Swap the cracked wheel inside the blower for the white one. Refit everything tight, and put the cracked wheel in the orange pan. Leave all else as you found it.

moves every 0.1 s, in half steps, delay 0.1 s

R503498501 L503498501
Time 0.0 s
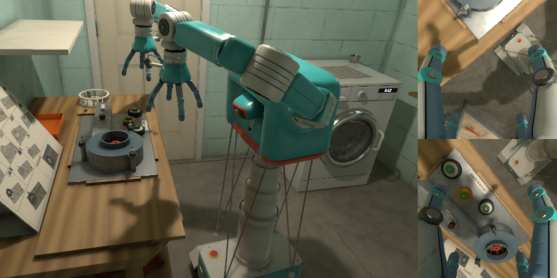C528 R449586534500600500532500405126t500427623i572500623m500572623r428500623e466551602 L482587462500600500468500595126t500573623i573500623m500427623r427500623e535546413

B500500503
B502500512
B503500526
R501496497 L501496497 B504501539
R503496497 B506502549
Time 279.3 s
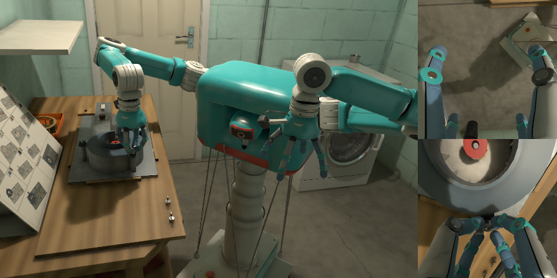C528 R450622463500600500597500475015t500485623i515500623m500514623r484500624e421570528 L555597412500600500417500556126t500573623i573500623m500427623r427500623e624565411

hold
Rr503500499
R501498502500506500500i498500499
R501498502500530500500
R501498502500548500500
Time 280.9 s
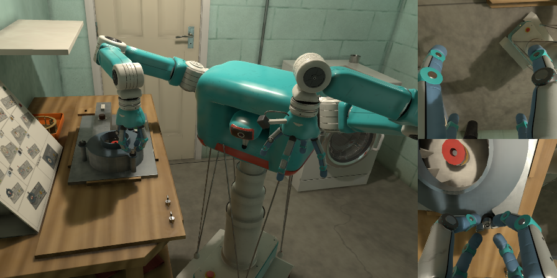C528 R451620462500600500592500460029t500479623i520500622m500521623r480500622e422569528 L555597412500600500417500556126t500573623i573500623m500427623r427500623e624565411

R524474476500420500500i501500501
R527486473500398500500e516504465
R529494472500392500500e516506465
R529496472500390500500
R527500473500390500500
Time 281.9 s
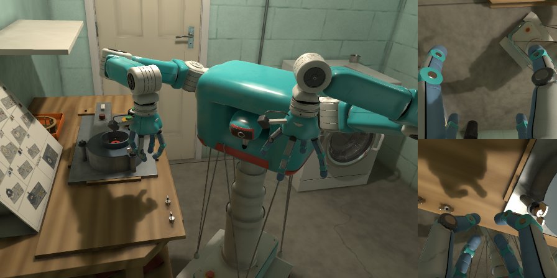C528 R464618447500600501512499599030t500478623i522500623m500522623r478500623e430574510 L555597412500600500417500556126t500573623i573500623m500427623r427500623e624565411

R524516476500390500500
R524520476498390501500
R524520478498388501500
R524520478500390500500
R524520478500388500500
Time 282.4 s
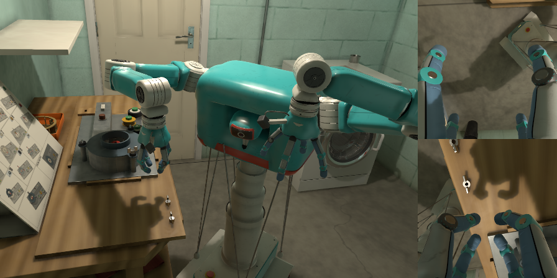C528 R470624440500600501420499560030t500478623i522500623m500522623r478500623e436580502 L555597412500600500417500556126t500573623i573500623m500427623r427500623e624565411

R522520478499390498500
R522520476500390500500
R522522478500390500500
R522522478500390500500
R521522479500390500500
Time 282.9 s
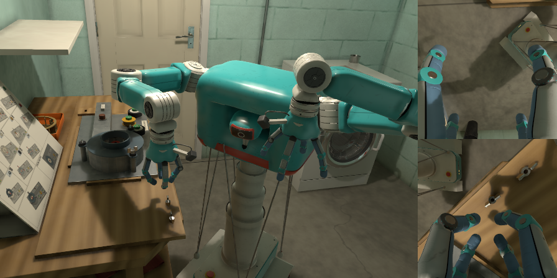C528 R476630433500600501407500462030t500478623i522500623m500522623r478500623e442585496 L555597412500600500417500556126t500573623i573500623m500427623r427500623e624565411

R521524481498388501500
R515520487498414501500
R506508494500458500500
hold
R503496501
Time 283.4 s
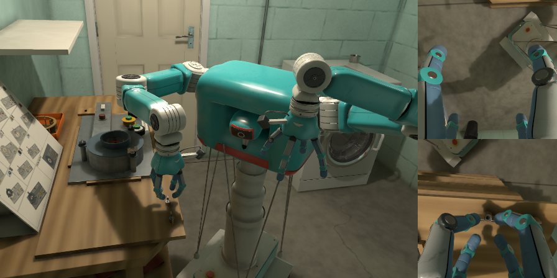C528 R480635429500600501454501411030t500478623i522500623m500522623r478500623e446589492 L555597412500600500417500556126t500573623i573500623m500427623r427500623e624565411

hold
R503508501
R503526501497500499500
R503536501
R501536502
R503526501500498500500
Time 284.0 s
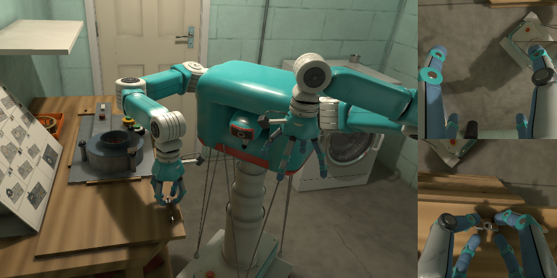C528 R480640429500600500454500411030t500478623i522500623m500522623r478500623e446592492 L555597412500600500417500556126t500573623i573500623m500427623r427500623e624565411

hold
R501502502
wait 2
R501498502
R499496503
Ri501500500
R501496502
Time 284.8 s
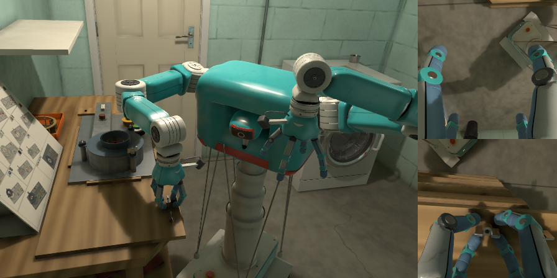C528 R480644429500600500454500411030t500478623i522500623m500522623r478500623e446593492 L555598412500600501417500556126t500573623i573500623m500427623r427500623e624565411

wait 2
Rt500505500i495500500m500496500r505500500
hold
Rt500505500i495500500m500496500
Rt500505500i495500500m500495500r505500500
Rt500505500i495500500r505500500
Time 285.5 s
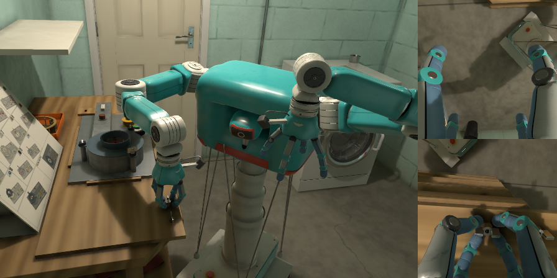C528 R480643429500600500454500411022t500483623i518500623m500518623r482500623e446593492 L555597412500600500417500556126t500573623i573500623m500427623r427500623e624565411

Rt500505500i495500500m500495500r505500500
Rt500505500i494500500m500495500r505500500
Rt500505500i494500500m500495500r505500500
Rt500503500i494500500m500497500r505500500
Rt500502499i496500498m500496498r504500498
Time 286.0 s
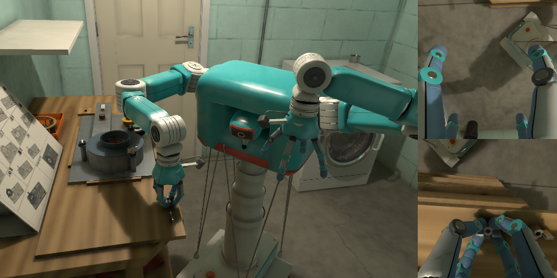C528 R480643429500600500454500411011t500489624i512500624m500514624r487500624e446593492 L555597412500600500417500556126t500573623i573500623m500427623r427500623e624565411

Rt500505497i491500495m500491495r509500495
Rt500506496i491500494m500490494r509500494
R501492502m500491495
R501480502
R498462507500498500500r508500496
